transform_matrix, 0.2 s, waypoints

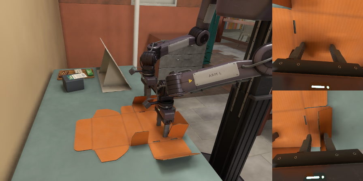R 405 -152 850, 0 6 -100, -1 -100 -6, 35. L 398 60 795, 0 0 -100, -1 -100 0, 70. Base. Camera 694 659 1314, -24 -86 -45, -97 25 4
right matrix: 1.000 -0.015 -0.001 0.405 -0.015 -0.998 0.060 -0.152 -0.002 -0.060 -0.998 0.850; gripper: 0.035
left matrix: 1.000 -0.015 0.002 0.398 -0.015 -1.000 0.000 0.060 0.002 0.000 -1.000 0.795; gripper: 0.070
base: 0.000 0.000 0.000

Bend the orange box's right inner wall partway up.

right matrix: 1.000 -0.014 -0.003 0.406 -0.014 -0.998 0.064 -0.152 -0.004 -0.064 -0.998 0.851; gripper: 0.034
left matrix: 1.000 -0.016 -0.001 0.397 -0.016 -1.000 0.002 0.061 -0.001 -0.002 -1.000 0.784
